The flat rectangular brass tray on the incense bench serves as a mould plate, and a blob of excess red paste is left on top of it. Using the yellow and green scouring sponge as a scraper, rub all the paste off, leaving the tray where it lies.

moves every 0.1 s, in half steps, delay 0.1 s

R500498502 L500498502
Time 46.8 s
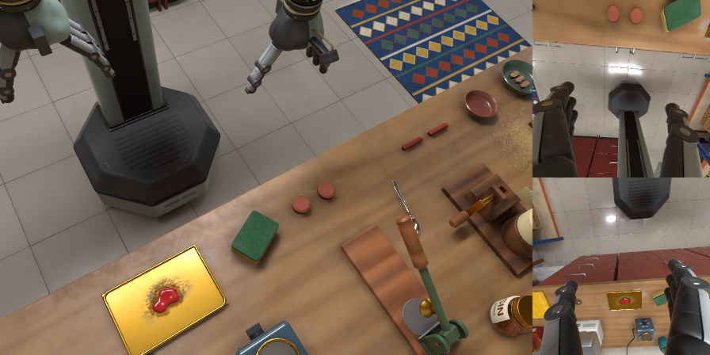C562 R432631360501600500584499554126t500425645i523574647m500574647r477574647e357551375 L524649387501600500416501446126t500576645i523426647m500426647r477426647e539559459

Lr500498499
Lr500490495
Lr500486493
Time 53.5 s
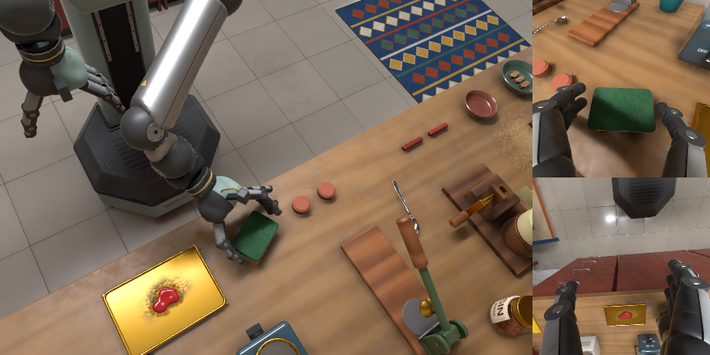C562 R432655360501600500584499554126t500425645i523574647m500574647r477574647e358574375 L515701326569564467451508413099t500560645i523444646m500444646r477398629e489625412

L498514504i500501500m500501500
Lt500501500i500505500m500505500r500501501
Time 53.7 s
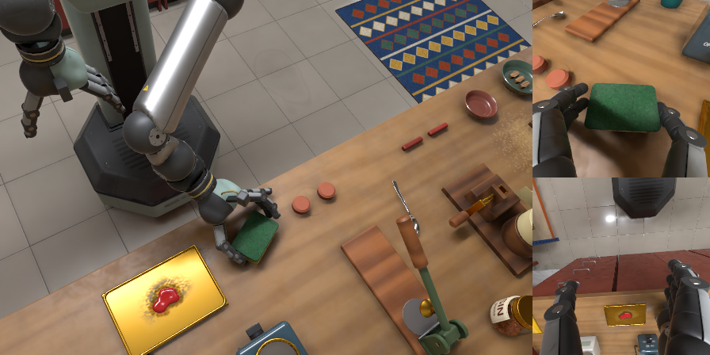C562 R432655360501600500584499554126t500425645i523574647m500574647r477574647e358574375 L515703326569564467451508413094t500557645i523446646m500446646r477398629e490627412

Li500502500m500502500r500500499
Lt500499499
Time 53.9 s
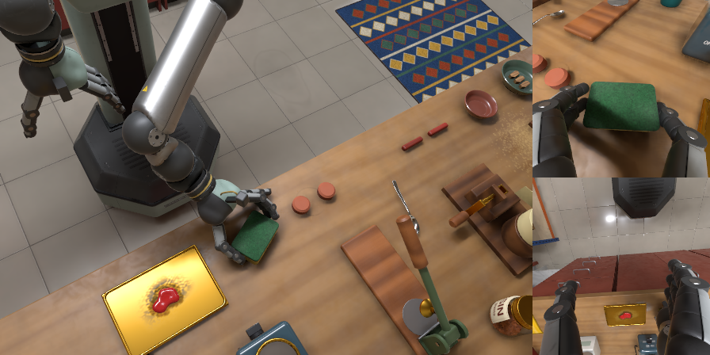C562 R432655360501600500584499554126t500425645i523574647m500574647r477574647e358574375 L515703326569564467451508413093t500558645i523448646m500447646r477398629e489627412

Lt500497499i500501500r500499499
Lt500495500i500504500m500504500r500500501
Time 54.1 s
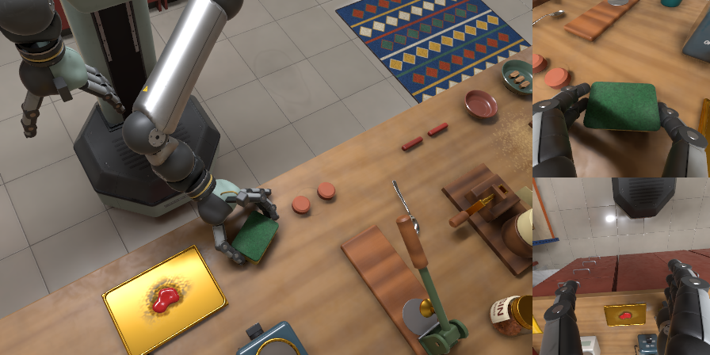C562 R432655360501600500584499554126t500425645i523574647m500574647r477574647e358574375 L515704326569564467451508413093t500558645i523448646m500448646r477398629e489628412

Lt500492501i500507501m500508501r500503503
Lt500492501i500507501r500506505
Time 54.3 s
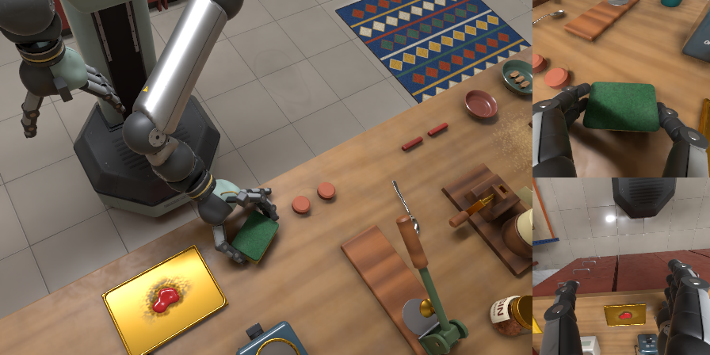C562 R432655360501600500584499554126t500425645i523574647m500574647r477574647e358574375 L515704326569564467451508413090t500556645i523450646m500448646r477397629e489628412

Li500505500r500509507
Lt500496500i500502500m500504500r500505504
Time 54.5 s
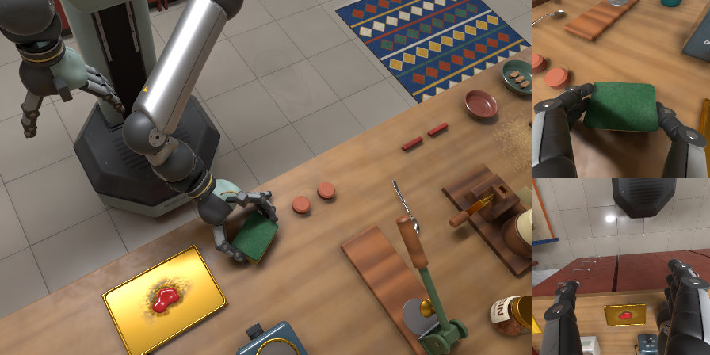C562 R432655360501600500584499554126t500425645i523574647m500574647r477574647e358574375 L515703326569564467451508413085t500553645i523454647m500451647r477404635e489628412

Lt500498500r500500499
Lr500496497
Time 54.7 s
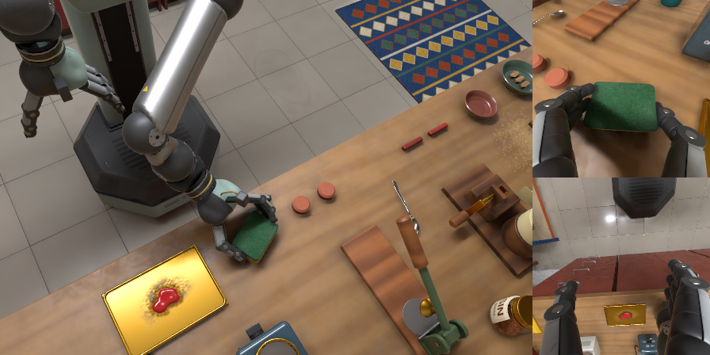C562 R432655360501600500584499554126t500425645i523574647m500574647r477574647e358574375 L515703326569564467451508413084t500553645i523455647m500451647r477409639e489628412

Lr500494495
Lr500493495
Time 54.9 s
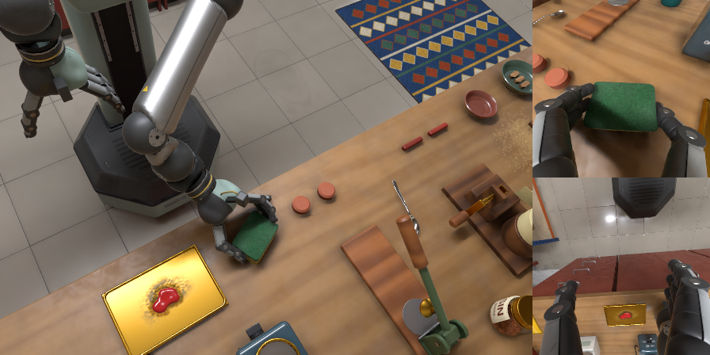C562 R432655360501600500584499554126t500425645i523574647m500574647r477574647e358574375 L515703326569564467451508413084t500553645i523454647m500452647r477409638e489628412

Lr500493494
Lt500498500
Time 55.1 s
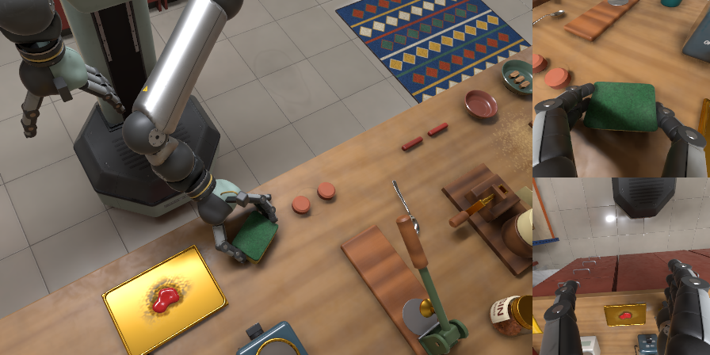C562 R432655360501600500584499554126t500425645i523574647m500574647r477574647e358574375 L515703326569564467451508413084t500553645i523454647m500452647r477406637e489628412

L500492502m500503500r500494495
L498482502
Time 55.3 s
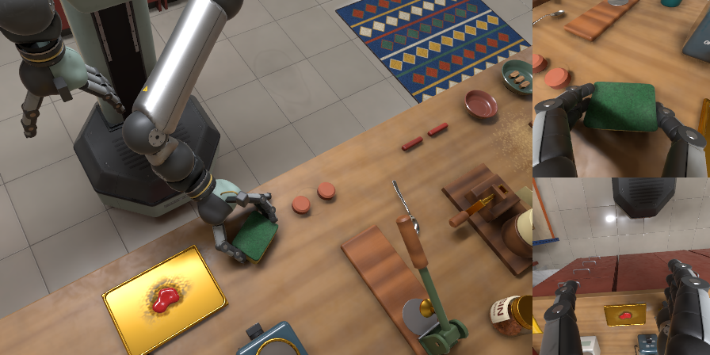C562 R432655360501600500584499554126t500425645i523574647m500574647r477574647e358574375 L515703326569564467451508413084t500553645i523454647m500452647r477405636e489628412

L494468499500504500500r500494495
L489454495500510500500t500498500
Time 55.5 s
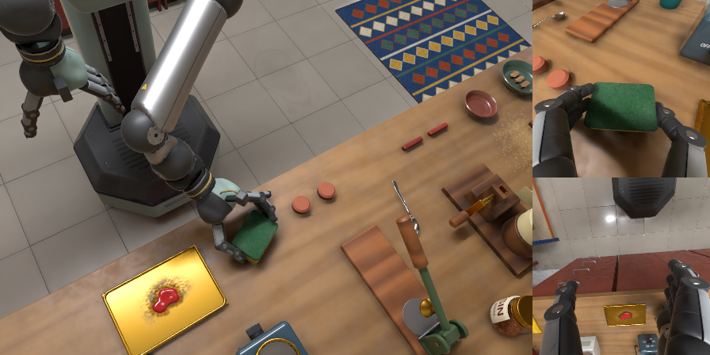C562 R432655360501600500584499554126t500425645i523574647m500574647r477574647e358574375 L515701326569564466451508413084t500553645i523454647m500451647r477403634e489627412

L476450485500520500500
L459452472500530500500
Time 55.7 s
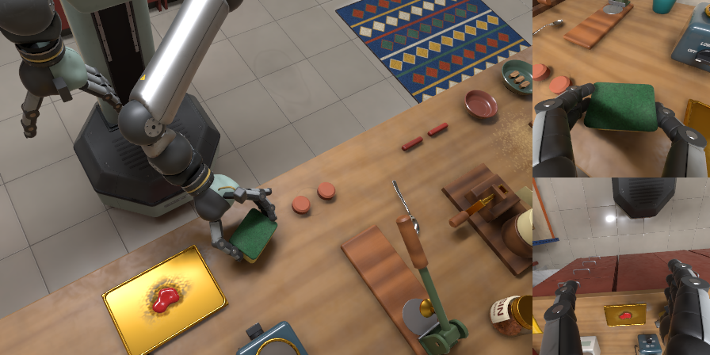C562 R432655360501600500584499554126t500425645i523574647m500574647r477574647e358574375 L513696324567564463447508416084t500553645i523454647m500451647r477401633e490623413

L447464462500534500500
L441478454500534500500e500496502
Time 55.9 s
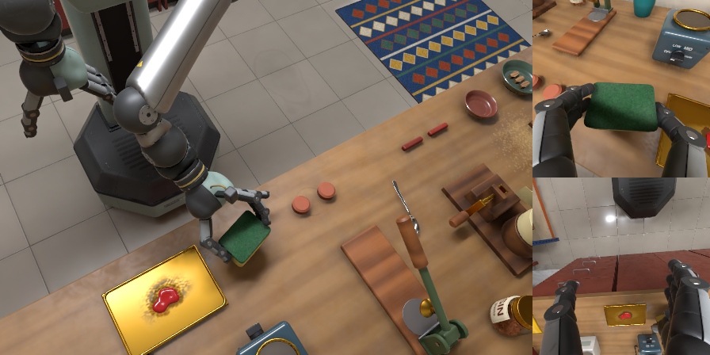C562 R432655360501600500584499554126t500425645i523574647m500574647r477574647e358574375 L508691320563564455437508423085t500554645i523454647m500451647r477401632e492618414

L434490451500536500500r500498498e504514500
L436498453500536502500e506520497
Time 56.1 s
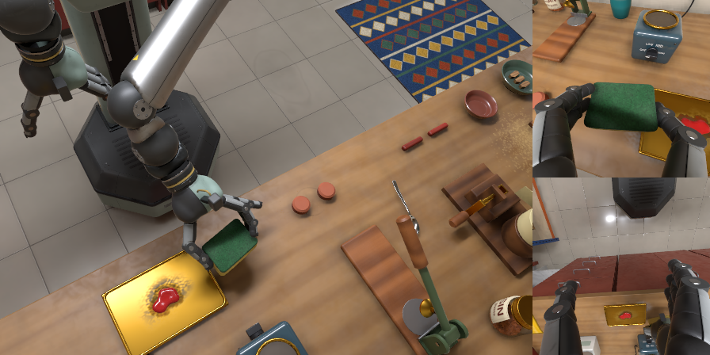C562 R432655360501600500584499554126t500425645i523574647m500574647r477574647e358574375 L500690315556564448427508432085t500554645i523455647m500451647r477401632e491617414

L438500453498536502500e506522497
L438500453498538500500e502520498
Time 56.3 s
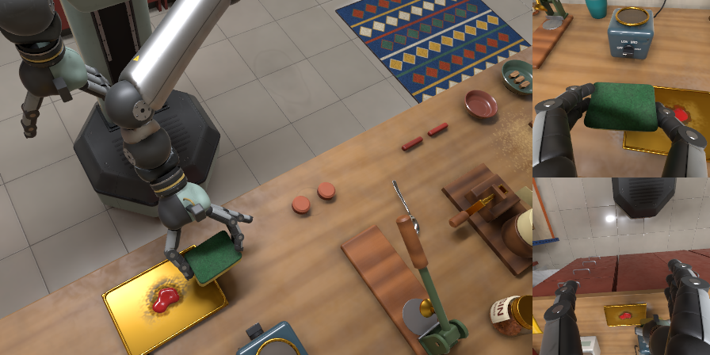C562 R432655360501600500584499554126t500425645i523574647m500574647r477574647e358574375 L493690309548565441419508442085t500554645i523455647m500451647r477402633e492619413

L443504456498538500500
L449510461498536500500
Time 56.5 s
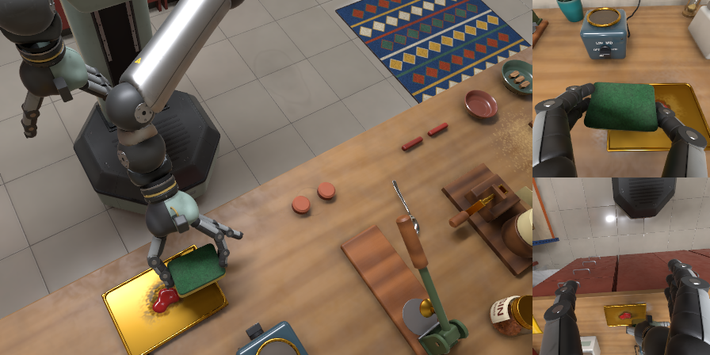C562 R432655360501600500584499554126t500425645i523574647m500574647r477574647e358574375 L486690303540565435411508454085t500554645i523455647m500451647r477402633e492621413

L456514469498536500500
L465516476498536500500
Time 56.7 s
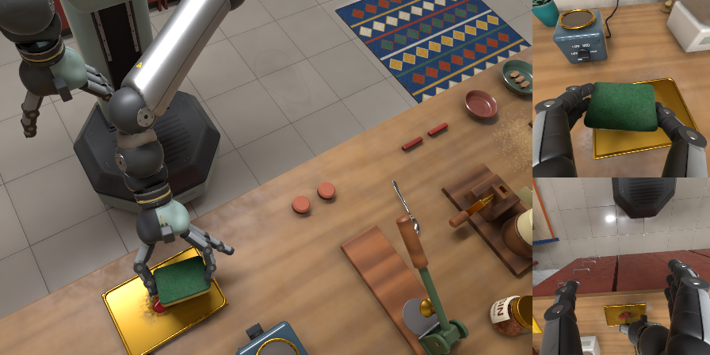C562 R432655360501600500584499554126t500425645i523574647m500574647r477574647e358574375 L481692299531564430406508466085t500554645i523455647m500451647r477402633e492622413

L476516483498532500500
L485514488500522502500
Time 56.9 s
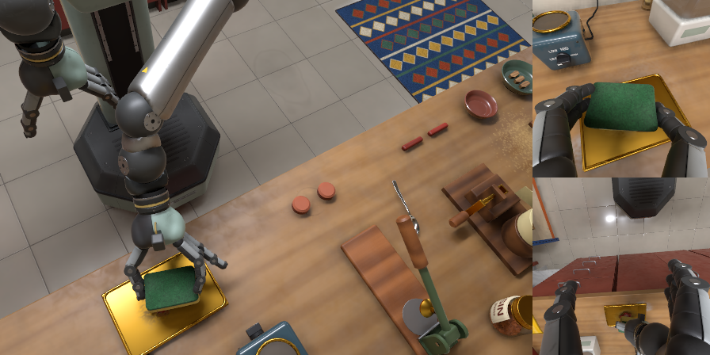C562 R432655360501600500584499554126t500425645i523574647m500574647r477574647e358574375 L477694296522564426403509479085t500554645i523455647m500451647r477402633e493623413

L491510495500514502500
hold
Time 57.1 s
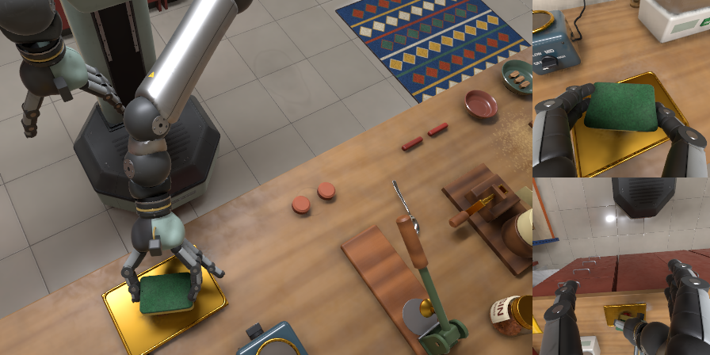C562 R432655360501600500584499554126t500425645i523574647m500574647r477574647e358574375 L475696294516564425401508486085t500554645i523455647m500451647r477402633e494624413

hold
L500498502
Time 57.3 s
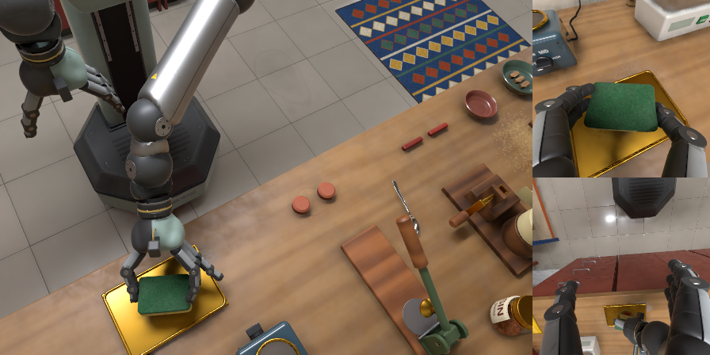C562 R432655360501600500584499554126t500425645i523574647m500574647r477574647e358574375 L475696294515564425401508488085t500554645i523455647m500451647r477402633e495624413

hold
hold
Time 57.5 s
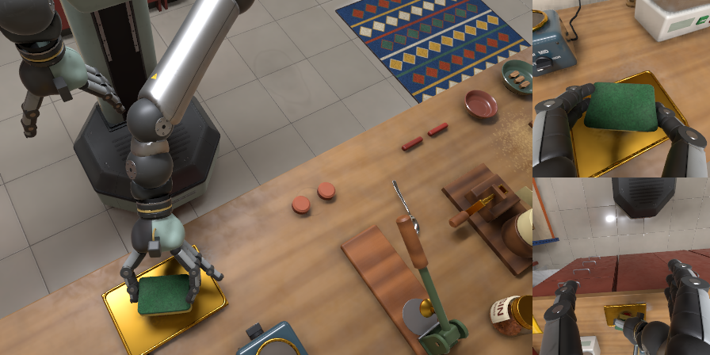C562 R432655360501600500584499554126t500425645i523574647m500574647r477574647e358574375 L475696294515564425401508488085t500554645i523455647m500451647r477402633e495624413

L500506504
L500514504e502524498
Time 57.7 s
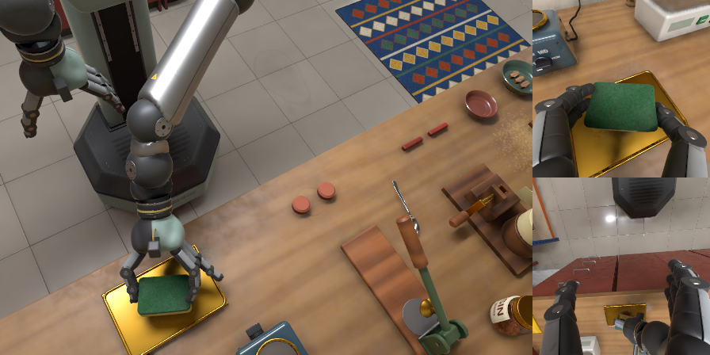C562 R432655360501600500584499554126t500425645i523574647m500574647r477574647e358574375 L475696294515564425401508488085t500554645i523455647m500451647r477402633e495624413

L500514504
L502512504
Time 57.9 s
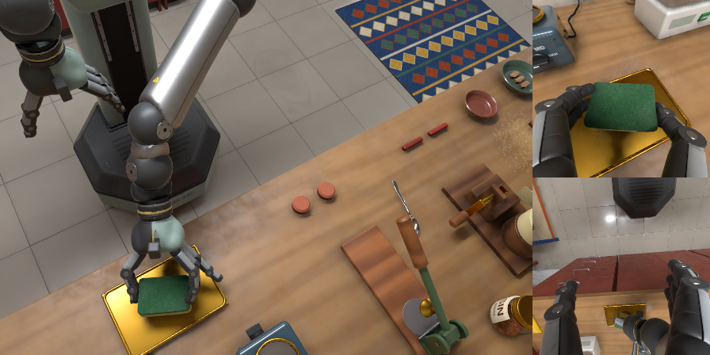C562 R432655360501600500584499554126t500425645i523574647m500574647r477574647e358574375 L475698294515564425401508487085t500554645i523455647m500451647r477402633e495626413

L502508504
hold
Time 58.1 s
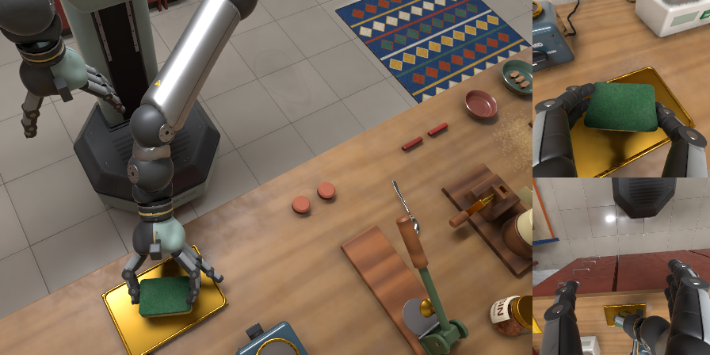C562 R432655360501600500584499554126t500425645i523574647m500574647r477574647e358574375 L475700294515564425401508487085t500554645i523455647m500451647r477402633e496627413

L500500504
L498500504
